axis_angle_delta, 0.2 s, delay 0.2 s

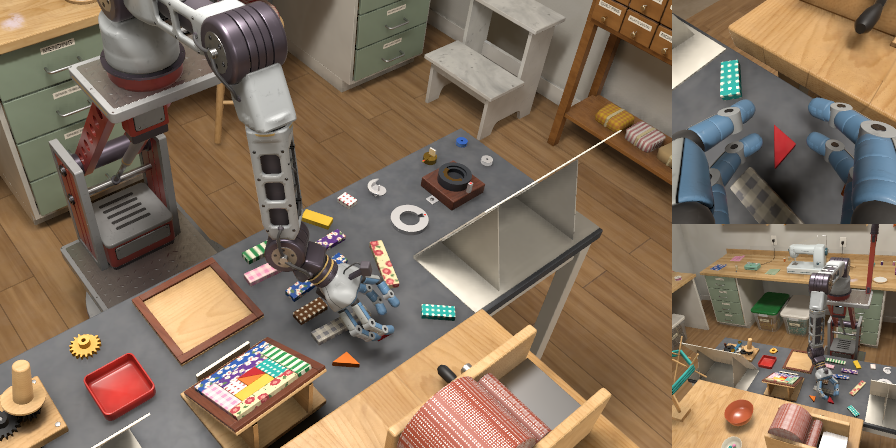R 812 109 60, 61 49 -63, 63 -78 0, 48, tips 18 -33 146, 18 30 146, -18 30 146, -18 -30 146. Base. Camera 1393 -540 1200, -53 46 -72, 62 78 5

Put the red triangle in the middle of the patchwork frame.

position: 0.0 0.0 -0.6; rotation: 0.22 -0.32 0.92 1.1; gripper: 4.8; thumb: 0.0 0.1 0.0; index: 0.0 0.2 0.0; middle: 0.0 0.2 0.0; ring: 0.0 -0.2 0.0
base: 0.0 0.0 0.0
